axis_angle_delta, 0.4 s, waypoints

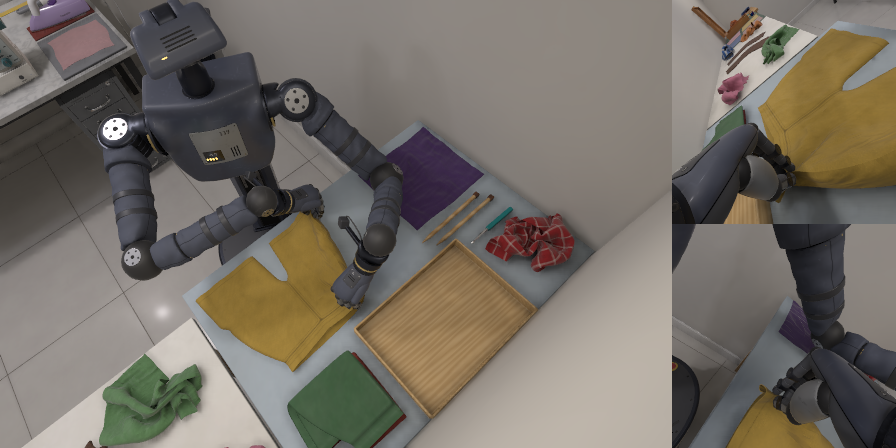R 276 190 872, -3 7 -100, -41 91 8, 0, tips 14 37 124, 22 50 126, 2 51 125, -12 47 122, -28 48 109. L 538 237 849, -3 5 -100, -48 87 6, 0, tips 14 -35 125, 21 -49 125, 3 -50 125, -12 -47 122, -28 -49 110. Base. Camera 871 203 1835, -48 4 -88, 23 97 -8

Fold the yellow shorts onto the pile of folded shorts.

right position: 1.2 -2.4 4.3; rotation: 0.91 0.41 0.07 3.9; thumb: 0.6 3.6 -1.9; index: -0.4 -2.2 -1.1; middle: 0.2 -1.0 -0.6; ring: 0.0 0.0 0.0; little: 0.0 0.0 0.0
left position: 0.6 -1.4 2.5; rotation: 0.86 0.52 0.00 2.9; thumb: 0.5 -3.9 -2.0; index: -0.2 2.1 -1.0; middle: 0.1 1.0 -0.5; ring: 0.0 0.0 0.0; little: 0.0 0.0 0.0
base: 0.0 0.0 0.0
